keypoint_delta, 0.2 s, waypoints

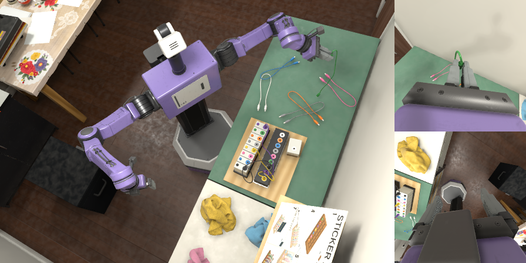R -453 1281 264, 0 100 0, -98 0 -17, 94. L 360 1202 781, 82 57 -12, -15 0 -99, 12. Base. Camera 2490, -15 92 36, 99 17 0

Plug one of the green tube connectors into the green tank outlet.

R500499501501500498501501498 L496435524495494480497494456 B500500500
